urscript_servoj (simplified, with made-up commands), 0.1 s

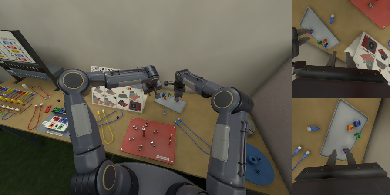R joints -11 59 10 57 -35 63 -70, 652 -73 93, 18 0 -98, 97 17 17, 30. L joints 14 45 54 90 -72 68 -94, 569 94 175, 38 0 -92, -43 89 -18, 30. Torso joints 537. Base. Camera 52 18 691, 66 15 -73, 22 -97 0
right: servoj([-0.1877, 1.0363, 0.1742, 0.9983, -0.6085, 1.1041, -1.2261])
right: rq_move(185)
left: servoj([0.2480, 0.7926, 0.9440, 1.5671, -1.2545, 1.1882, -1.6488])
left: rq_move(185)
set_torso([0.537])
set_base([0.000, 0.000, 0.0000])

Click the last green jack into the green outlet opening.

right: servoj([-0.1211, 1.0670, 0.2070, 0.9576, -0.6510, 1.0763, -1.4797])
left: servoj([0.2381, 0.8020, 0.9363, 1.5891, -1.2946, 1.1618, -1.6043])
set_base([0.000, 0.000, -0.0002])
